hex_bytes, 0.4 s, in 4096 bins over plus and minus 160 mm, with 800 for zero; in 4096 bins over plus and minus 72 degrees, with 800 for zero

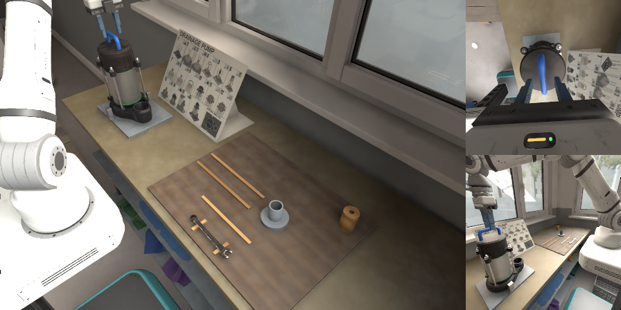R -430 470 1142, 0 100 1, 75 -1 66, 44. Base. Camera 809, 0 68 73, 100 1 0

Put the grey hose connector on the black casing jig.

3CF7DE5D78007FD886842800800800
